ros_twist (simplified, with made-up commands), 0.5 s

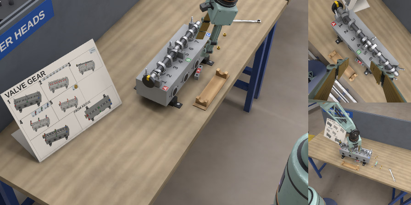R 631 -232 206, 26 5 -96, 63 -76 13, 85. Camera 59 1106 1438, 35 -58 -74, -86 -51 0

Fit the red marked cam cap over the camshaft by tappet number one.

twist: {linear: {x: -0.074, y: -0.052, z: -0.056}, angular: {x: 0.22, y: -0.06, z: -0.67}}
gripper: {position: 0.085}
